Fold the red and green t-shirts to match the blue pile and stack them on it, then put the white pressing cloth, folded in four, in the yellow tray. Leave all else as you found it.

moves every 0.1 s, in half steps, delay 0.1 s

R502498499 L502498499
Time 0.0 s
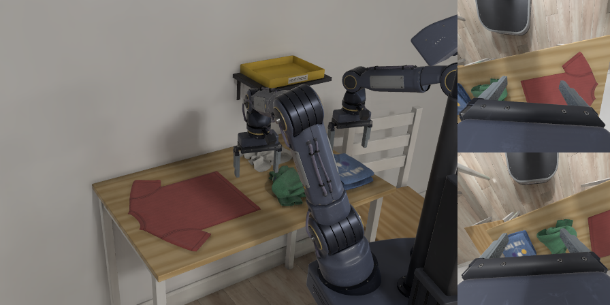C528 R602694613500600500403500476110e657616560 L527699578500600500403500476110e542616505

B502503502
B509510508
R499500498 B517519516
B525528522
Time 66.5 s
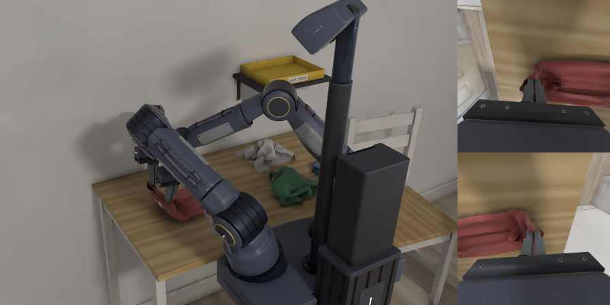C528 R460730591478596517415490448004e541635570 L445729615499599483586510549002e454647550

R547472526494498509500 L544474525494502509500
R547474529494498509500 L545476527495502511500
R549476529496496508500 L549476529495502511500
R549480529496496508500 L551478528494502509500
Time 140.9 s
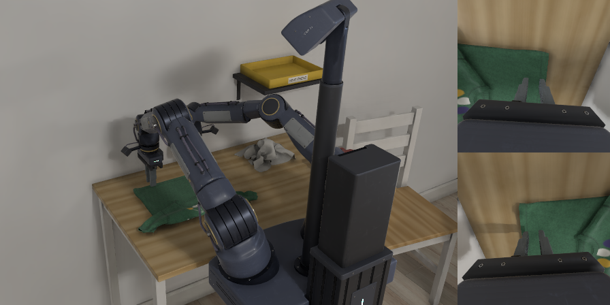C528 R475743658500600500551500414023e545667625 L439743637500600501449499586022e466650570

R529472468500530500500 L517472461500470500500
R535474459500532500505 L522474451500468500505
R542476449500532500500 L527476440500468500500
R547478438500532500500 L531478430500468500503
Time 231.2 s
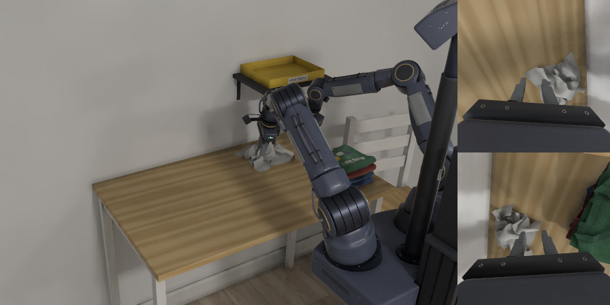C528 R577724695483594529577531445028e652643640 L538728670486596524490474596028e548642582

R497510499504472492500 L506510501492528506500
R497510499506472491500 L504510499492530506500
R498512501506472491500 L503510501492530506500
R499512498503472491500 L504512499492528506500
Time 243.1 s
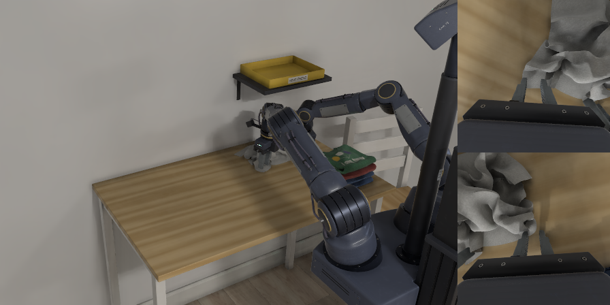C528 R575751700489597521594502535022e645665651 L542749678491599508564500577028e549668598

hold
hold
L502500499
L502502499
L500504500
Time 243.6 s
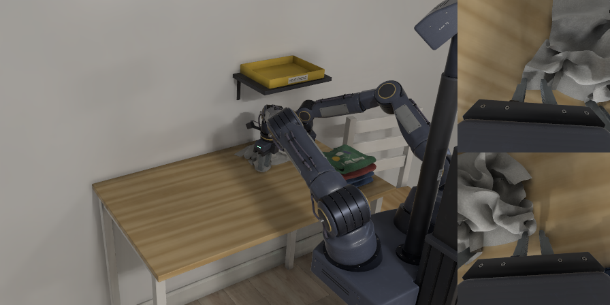C528 R575751700489597521594502535022e645665651 L542750678491599508564500577028e549669598

L499506498
L499508498
L499508498
hold
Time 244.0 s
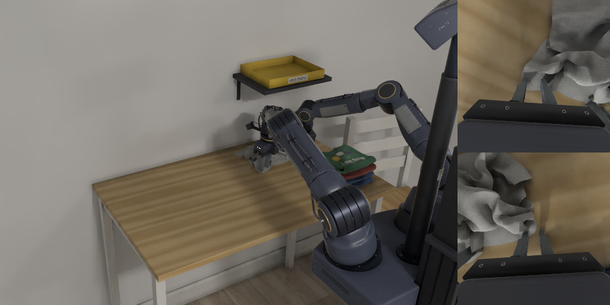C528 R575751700489597522594502535022e645665651 L542751678491599508564500577028e549669599

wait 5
L499506498500500500497
hold
hold
hold
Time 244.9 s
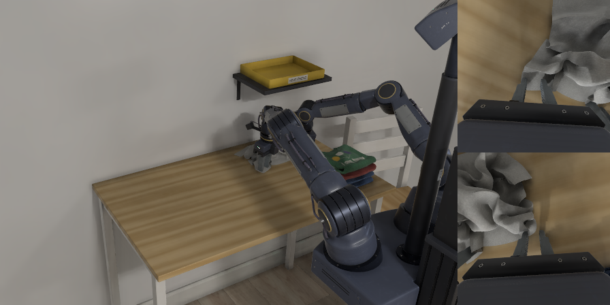C528 R575751700489597522594502535022e645665651 L542751678491599508564500577027e549670599

L501508497
hold
L501506497500500500497
hold
hold
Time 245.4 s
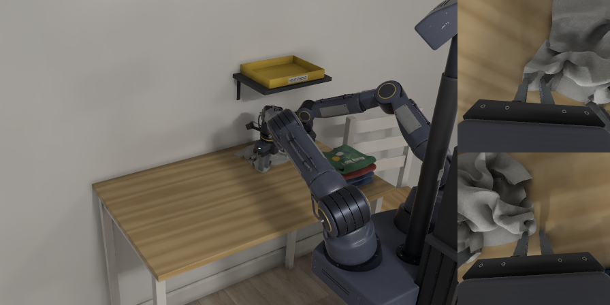C528 R575751700489597522594502535022e645665651 L542751678491599508564500577022e549670599

L501508497
hold
hold
L501506497
hold
hold
L501508497
hold
hold
L501506497
hold
L501508497
hold
hold
L501506497
hold
hold
L501508497
hold
hold
hold
L501506497
hold
L501508497
hold
hold
L501506497
hold
L501508497
hold
hold
L501506497
hold
L501508497
hold
hold
L501506497
hold
L501508497
hold
hold
L501506497
hold
L501508497
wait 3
L501506497500500500497
L501506497500500500497
L501508497500500500497
hold
hold
L501506497500500500497
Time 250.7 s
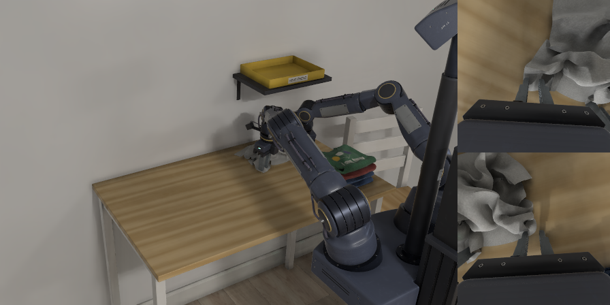C528 R575751700489597522594502535022e645665651 L542751678491599508564500577020e549670599

hold
L501508497
L501508497500500500497
hold
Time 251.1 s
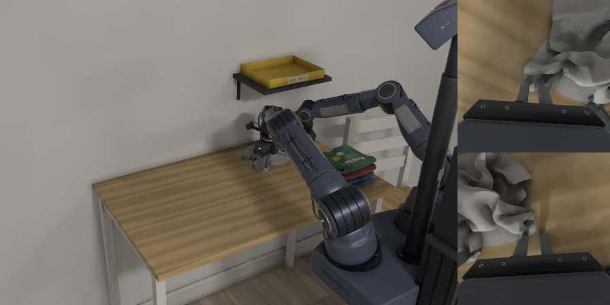C528 R575751700489597522594502535022e645665651 L542751678491599508564500577014e549669599

L501506497500500500497
hold
L501508497500500500494
L501508497500500500494
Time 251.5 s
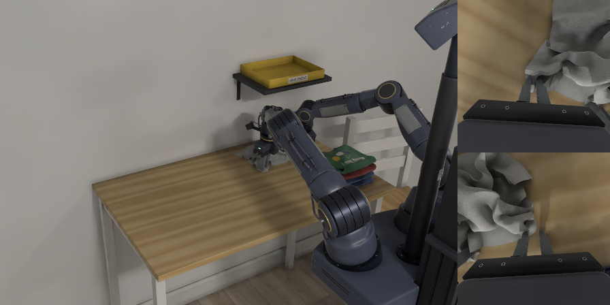C528 R575751700489597522594502535022e645665651 L542751678491599508564500577005e549669599

hold
L501506497
hold
L501508497
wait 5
L501506497
hold
hold
L501508497
hold
hold
hold
hold
L501506497
hold
hold
L501508497
hold
hold
hold
L501506497
hold
L501508497
hold
hold
hold
L501506497
hold
hold
L501508497
hold
hold
hold
hold
L501506497
hold
L501508497
hold
hold
hold
L501506497
hold
hold
L501508497
hold
hold
hold
hold
L497496492
L494494487498500501500
L491492487
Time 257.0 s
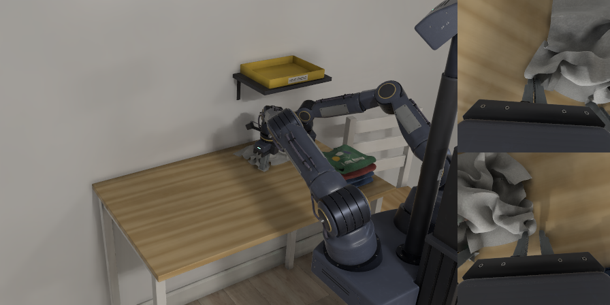C528 R575751700489597521594502535022e645665651 L541751678491599508564500577002e549669598

L490492485498502501500
L486492483500506500500
L485496481500510500500
L483498483500512500500
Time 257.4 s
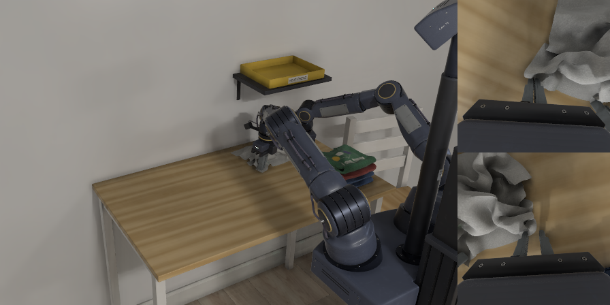C528 R575751700489597521594502535022e645665651 L539750675490599507565501576002e546666596

L480498482500512500500
L476498480500512500500
L476498480500512500500
L486498487500508500500
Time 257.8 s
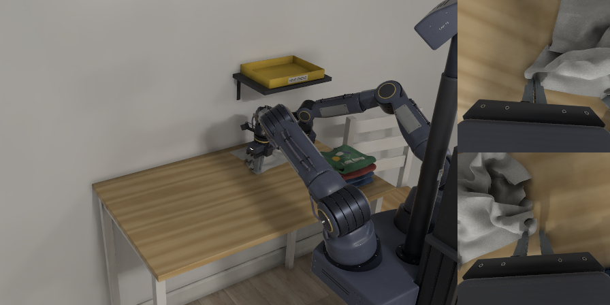C528 R575751700489597521594502535022e645665651 L535750671491599508572501570002e542663593

hold
hold
hold
R503490498500498500503
R505482497499496498500
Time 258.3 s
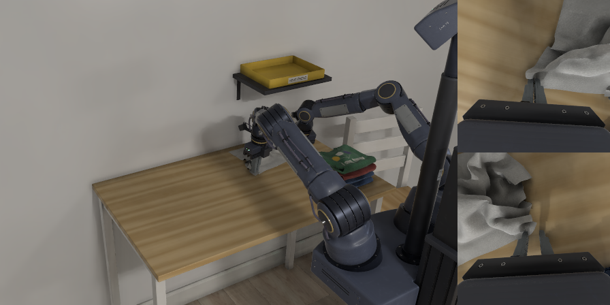C528 R575751700489597521594502535022e645665651 L533749670491599508574501567002e541663592

R505476494497496499500
R504474495497494499505
R506472498499494498500
R503472501501494497500
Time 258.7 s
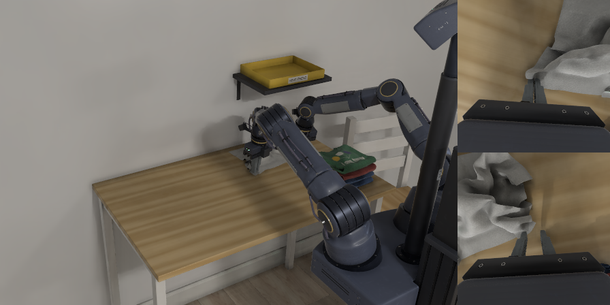C528 R576747699490597520593502538027e646663650 L533749670491599508574501567002e541663591

R503472501501494497500
R502474503501494497500
R502482503
hold
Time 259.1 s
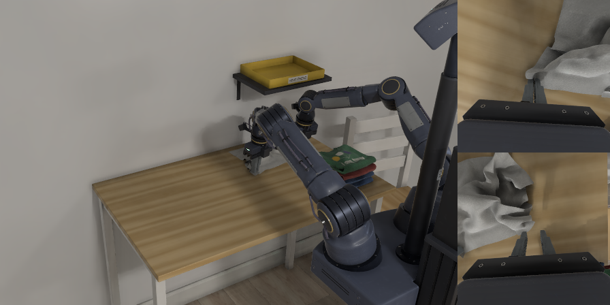C528 R577741700491598519591500542027e647661650 L533749670491599508574501567002e541663591

hold
hold
R500500500501490502504
R497502502499480503507
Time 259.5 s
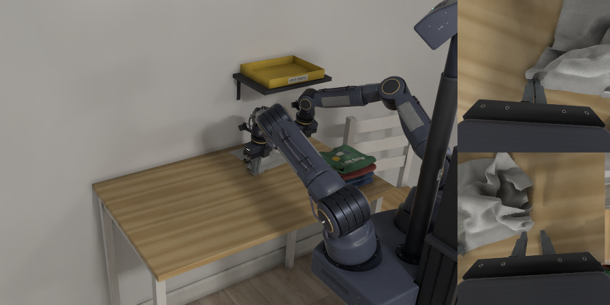C528 R577740700491598519590500544027e647661649 L533749670491599508574501567002e541663591

R495504503498476504500
R494506502497476502511
R494508502498476501500
R494510502499476503500
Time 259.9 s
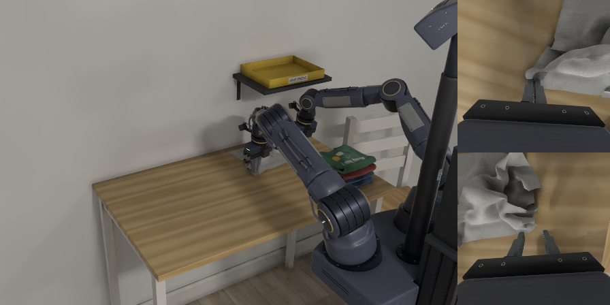C528 R575742701486598516581502559038e648663651 L533749670491599508574501567002e541663591

R496512501498482501500
R496514501497488499500
R496518501497492499500
R498520501499494498500
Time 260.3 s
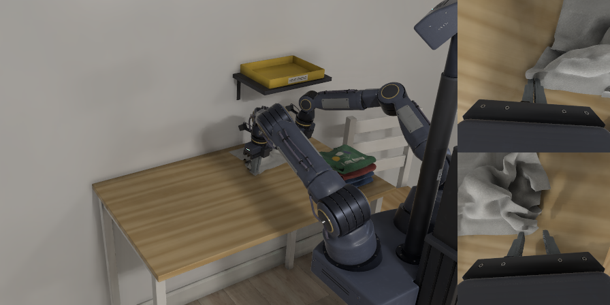C528 R574745702484598512573504568038e648667652 L533749670491599508574501567002e541663591

R498522501498494497500
R497522499499492498500
R497514499
hold
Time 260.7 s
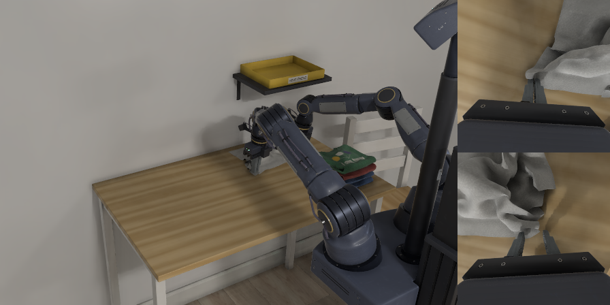C528 R574749702485598510570504571038e646671653 L533749670491599508574501567002e541663591

R502498499500500500500
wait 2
R501500497
R499502498
R499504498
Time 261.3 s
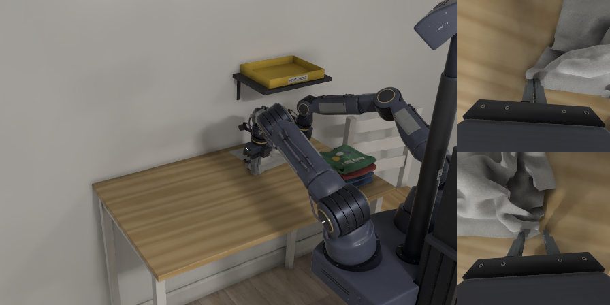C528 R574750702484598510569504572038e646672653 L533749670491599508574501567002e541663591

R499504498
R502504499
R500504500
hold
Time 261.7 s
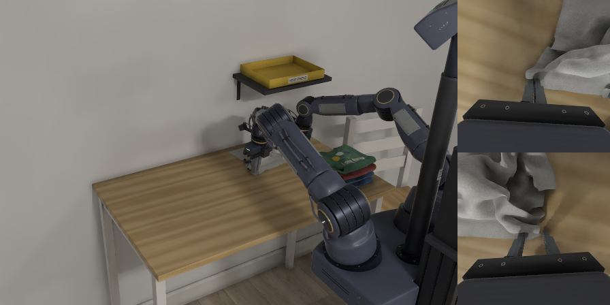C528 R573751702484598510569504572038e645672653 L533749670491599508574501567002e541663591

R500506500
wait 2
R499504498500500500495
R498504497
R497504495500500500490
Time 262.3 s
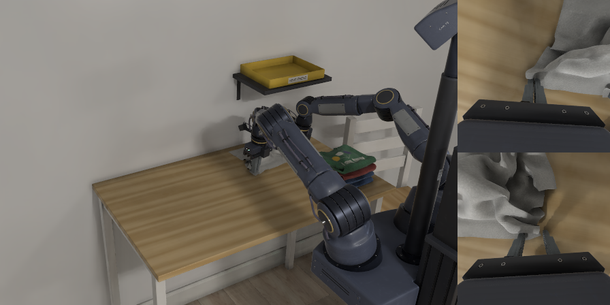C528 R573751702485598510570503572038e645673653 L533749670491599508574501567002e541663592

R495504493
R494504492499498503494
R494504492
R497504492500500500496
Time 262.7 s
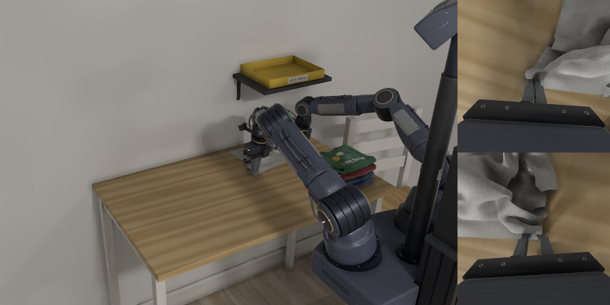C528 R572751702485598510570503572022e644673653 L533750670491599508574501567002e541663592

R496504491
R497504492500500500494
R495504493
R495504493500500500493
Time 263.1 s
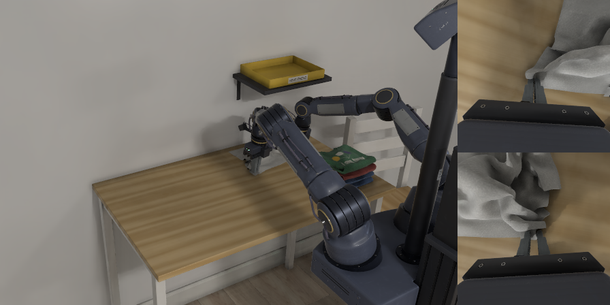C528 R572751701485598510570503572013e644672653 L533749670491599508574501567002e541663592

R497506492500500500493
R498506494500500500495
hold
hold
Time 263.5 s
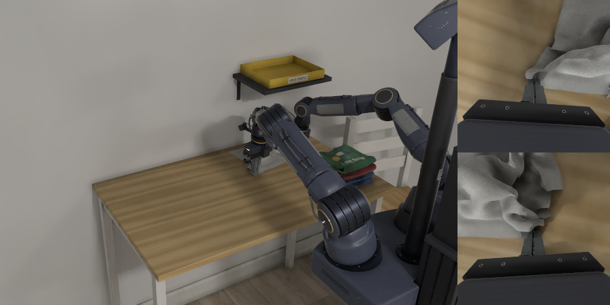C528 R571751700484598511570503572002e644672653 L533749670491599508574501567002e541663592

hold
R499496488504508499500 L495490496504498499500
R496488481509516499500 L492484491509494499500
R493478476512520499500 L487478485510492500500
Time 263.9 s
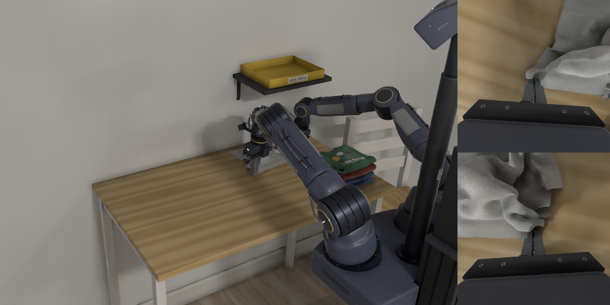C528 R571750699485598513572502569002e644671652 L532748670492599510573499568002e540662591

R489474474510520500500 L485478481510494500500
R488474469507520503500 L480478475510492500500
R485476464505520507500 L474480469508490502500
R480476458503522508500 L469478463508488502500
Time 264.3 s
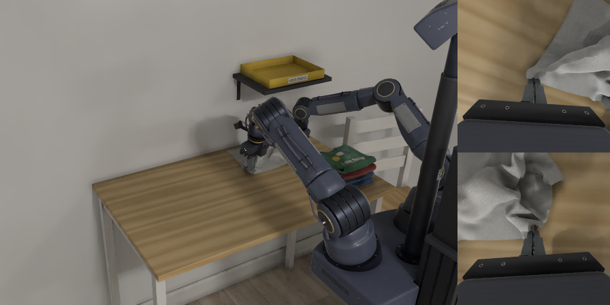C528 R568746693487597521582499557002e643663649 L528744665490598517569494572002e537655585

R477476453503522508500 L465478456508488502500
R476476451503522508500 L460476450508488502500
R477474450502520510500 L460476450509490503500
R477470450502520510500 L463474450509490503500
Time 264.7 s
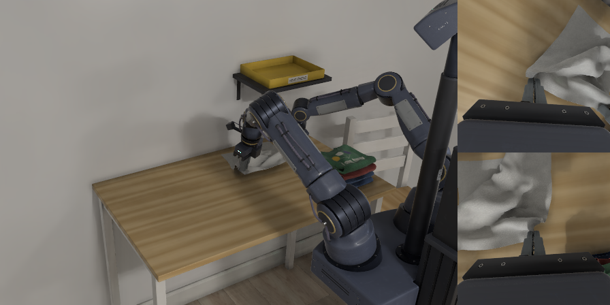C528 R563741683484595526590503543002e641655645 L520739656487597522562490578002e534646575

R477470450503520508500 L467470452508488502500
R479466452503520508500 L470466453508490502500
R480462453501518509500 L474464455508490502500
R483456454502516510500 L475458454508490502500
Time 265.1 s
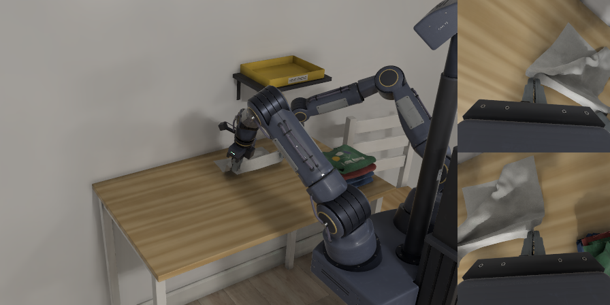C528 R558734673482594530595509530002e638648639 L513733646484595528557486581002e532638564

R481454452502516510500 L478454454507492500500
R483452451501516509500 L478450454507492500500
R484450455501514509500 L481450455508492502500
R485446457501514509500 L482446456508492502500
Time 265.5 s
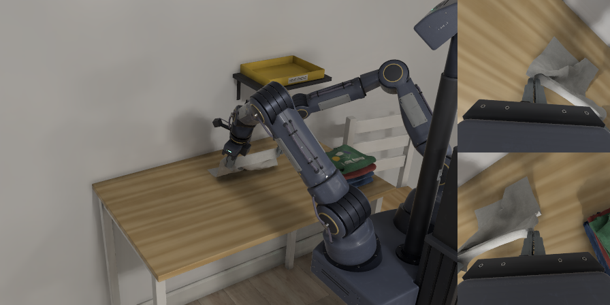C528 R554724663479592534597515519002e638640632 L508724636481593532551481584002e533631552

R489444459503516508500 L486444459508490502500
R491444462503516508500 L487442463507490500500
R493442466502516510500 L491442465507492500500
R495442472502514510500e510480479 L491442470508492502500
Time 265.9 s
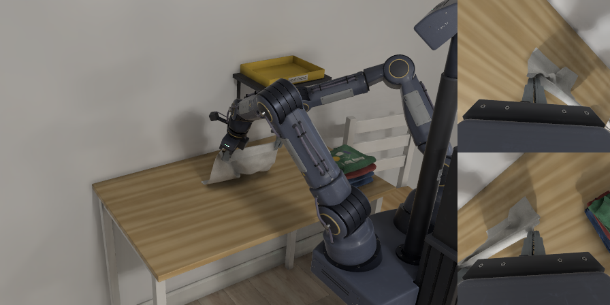C528 R551712655477590538597522508002e638634625 L505712628479591537546476586002e536625540

R497442475504512509500e510482483 L493442473510492500500
R498440477504510509500 L493440473510492500500
R497436475504510509500 L492436471511494502500
R498438477506510508500 L495434475511494502500
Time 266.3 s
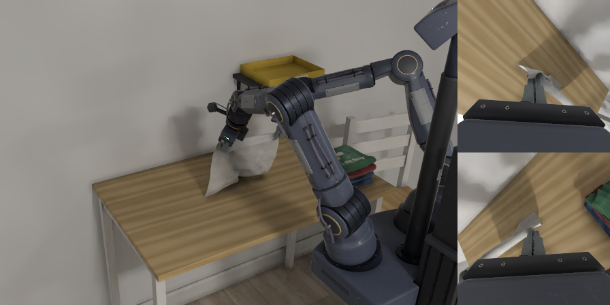C528 R550700649473587542596529501002e641629621 L503699622476587542541470586002e541621529

R500436478506510508500 L494436477508492502500
R501432480504512509500 L494432477508492502500
R502432482504512509500 L497430478510492500500
R503430486504512509500 L497428478511492502500
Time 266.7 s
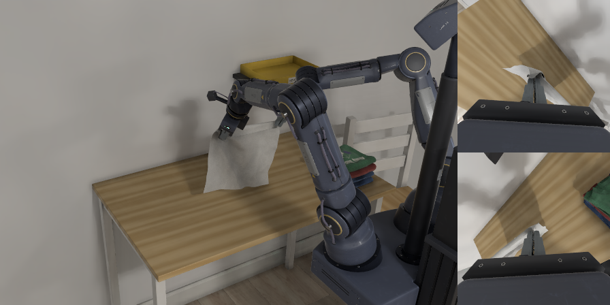C528 R549686644471584547593535495002e643625615 L502686618473584547538464585002e547618521

R504428488504510509500 L496428481509492503500
R506426488506510508500 L499426484509492503500
R509432492506510508500 L501430487508494502500
R508456497503508505500 L499454491506496501500
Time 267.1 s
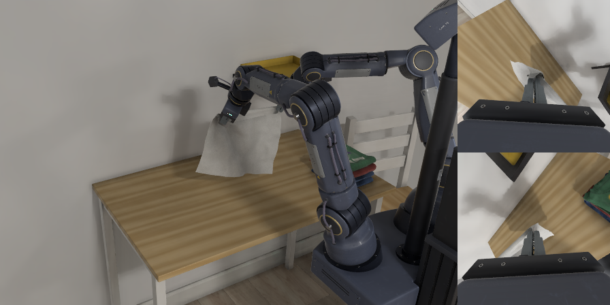C528 R549671641468580551590542490002e646621610 L502670614470580552534458584002e553616514

L498482497
hold
hold
hold
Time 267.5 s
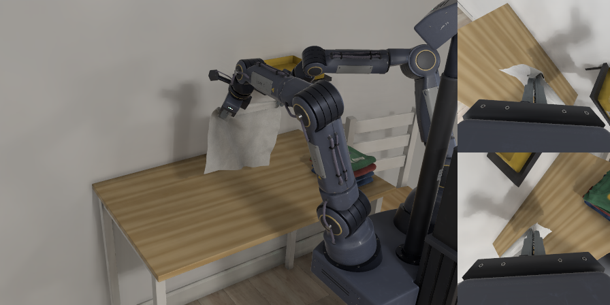C528 R549667641468579552589544489002e646620609 L502667614470579553534457584002e554616512

hold
hold
hold
hold
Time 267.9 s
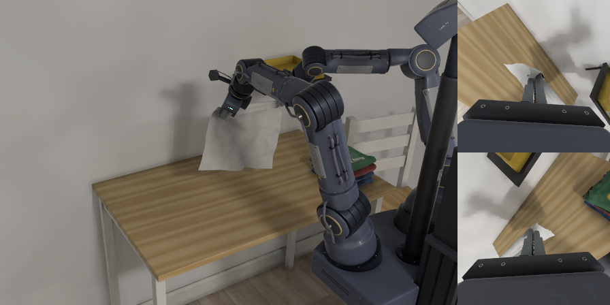C528 R549667640468579552589544489002e646620609 L502667614470579553534457584002e554616512

hold
hold
hold
hold
